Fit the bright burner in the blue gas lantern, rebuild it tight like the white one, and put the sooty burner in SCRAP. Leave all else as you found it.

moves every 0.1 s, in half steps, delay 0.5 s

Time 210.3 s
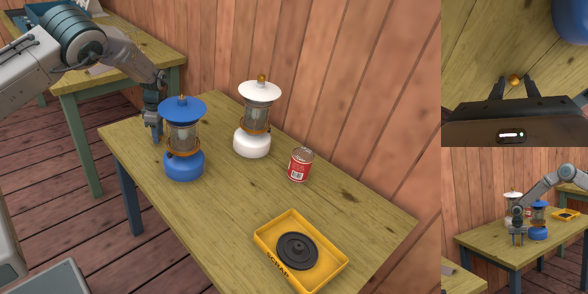C540 R453662460500600499487499401041e433551393

hold
R500500500500500500500
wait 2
R500488500
R500472500
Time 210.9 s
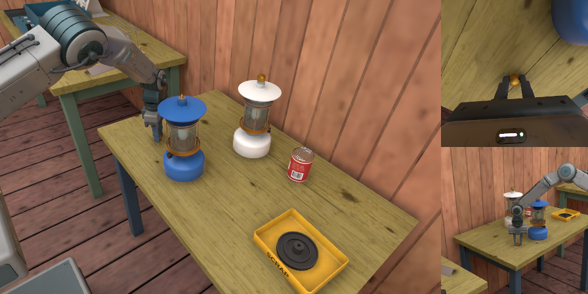C540 R453662460500600500487500401025e433551393

R500446498
R500424498
R503404497
R506394493500498500500
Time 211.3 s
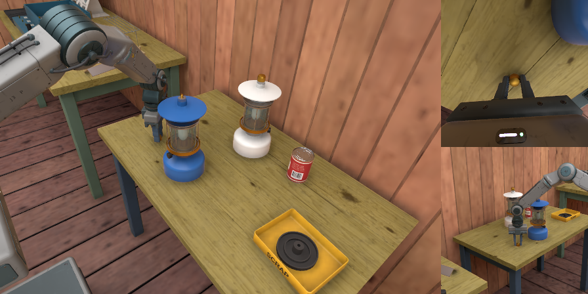C540 R453662460500600500487500401025e433551393

R510392486500490500500
R516394477500482500500
R522398469500474502500
R530402462498470501500
